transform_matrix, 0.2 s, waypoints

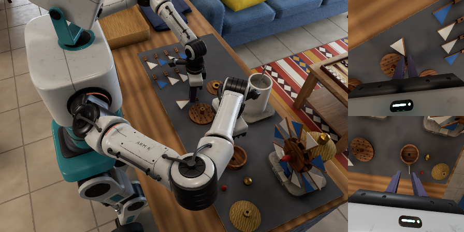R 410 -301 980, 0 0 -100, 0 -100 0, 38. L 443 -4 879, 0 0 -100, 30 96 0, 11. Base. Camera 78 -693 1770, 23 56 -79, 92 -38 -1
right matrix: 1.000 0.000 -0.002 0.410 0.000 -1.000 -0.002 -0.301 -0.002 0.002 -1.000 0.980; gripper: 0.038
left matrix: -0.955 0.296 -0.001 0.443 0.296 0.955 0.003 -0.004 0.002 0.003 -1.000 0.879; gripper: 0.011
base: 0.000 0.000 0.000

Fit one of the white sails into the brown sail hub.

left matrix: -0.846 0.533 0.000 0.424 0.533 0.846 0.003 -0.034 0.002 0.003 -1.000 0.875; gripper: 0.000
